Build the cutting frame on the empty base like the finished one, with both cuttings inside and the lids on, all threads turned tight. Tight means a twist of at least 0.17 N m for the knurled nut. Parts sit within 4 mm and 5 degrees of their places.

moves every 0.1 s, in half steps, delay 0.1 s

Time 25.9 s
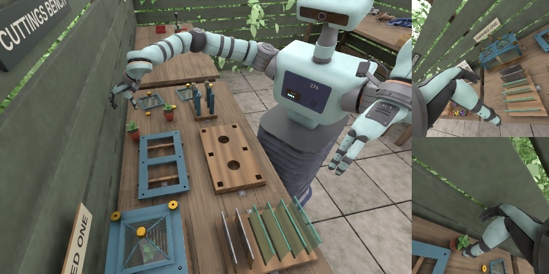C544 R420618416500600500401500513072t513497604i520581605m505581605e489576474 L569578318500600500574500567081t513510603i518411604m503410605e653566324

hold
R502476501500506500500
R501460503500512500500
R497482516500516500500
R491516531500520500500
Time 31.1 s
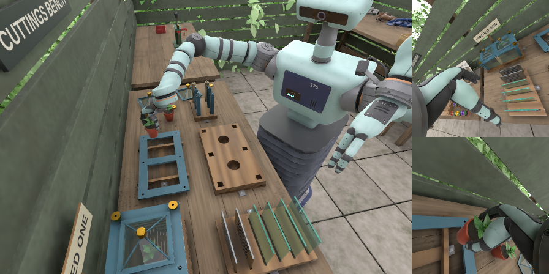C544 R447642414499600500417499556048t513509605i520570606m505569605e489579470 L569578319500600500574500567081t513510603i518411604m503410605e653566324

R606494457501508498500
R606492457501508498500
R605494458501508498500
R603494459501508498500
R605492458498510499500
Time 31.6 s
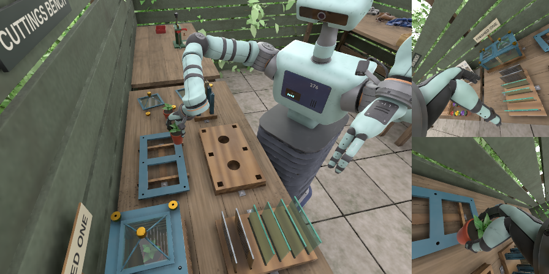C544 R475641402499600501422499562048t513509605i520570606m505569605e493575457 L569578319500600500574500567081t513510603i518411604m503410605e653566324

R605492458498510499500
R605494458501508498500
R605494458501508498500
R603492459499508497500
R601492459499508497500
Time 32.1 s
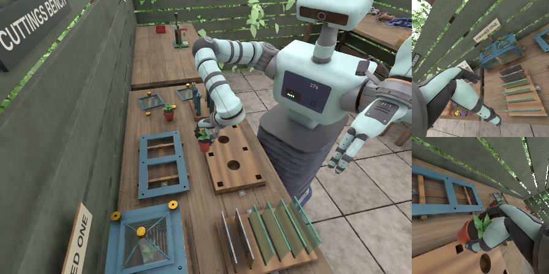C544 R504640390499600500427499568048t513509605i520570606m505569605e501574439 L569578319500600500574500567081t513510603i518411604m503410605e653566324

R595498463500508500500
R585504469500508500500
R562516477499506497500
R538530488499504497500e522522470
R517530496e512518483
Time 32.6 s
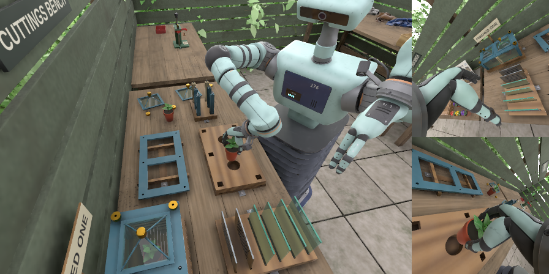C544 R525642381500600501432499573048t513509605i520570606m505569605e512578425 L569578319500600500574500567081t513510603i518411604m503410605e653566324

R504522502
R501510503
hold
hold
R500496504500502500500
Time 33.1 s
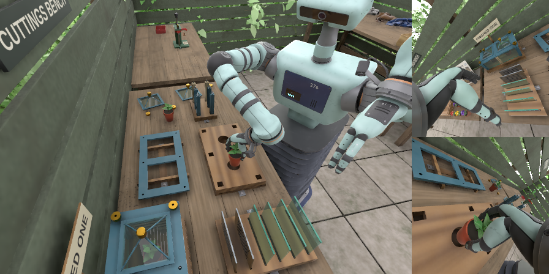C544 R527647380500600500432500574048t513509605i520570606m505569605e512580424 L569578319500600500574500567081t513510603i518411604m503410605e653566324

hold
R498506504499500502500
R496524505
R496530505501500503500
R498522504
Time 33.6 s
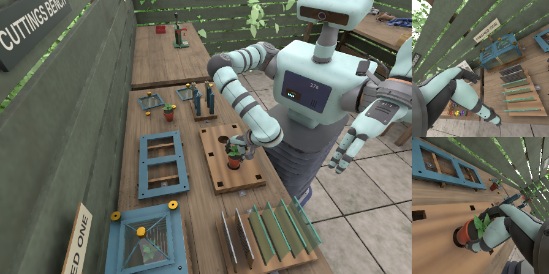C544 R526651381499600501433499574048t513509605i520570606m505569605e512583424 L569578319500600500574500567081t513510603i518411604m503410605e653566324

R501514503
R501514503
R500514504
R500512504
R499508502
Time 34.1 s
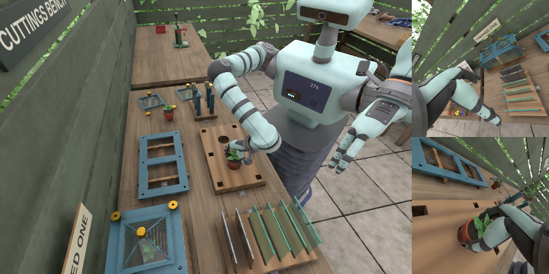C544 R526656381498600501433498574048t513509605i520570606m505569605e512586423 L569578319500600500574500567081t513510603i518411604m503410605e653566324

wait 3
Rt501508499i499496499m500496499
Rt500503500i500499500m500499500
Rt500499500i500501500m500501500
Rt500499500i500501500m500501500
Rt500498500i500502500m500502500
Rt500498500i500503500m500502500
Rt500494500i500506500m500506500
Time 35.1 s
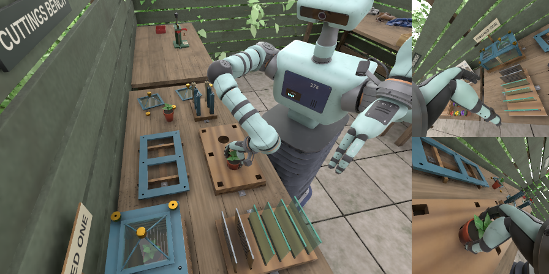C544 R526657380498600501433498574053t513506604i520572606m505572605e512587423 L569578319500600500574500567081t513510603i518411604m503410605e653566324

Rt500493500i500506500m500507500
Rt500495500
hold
hold
R501494503
R501486503
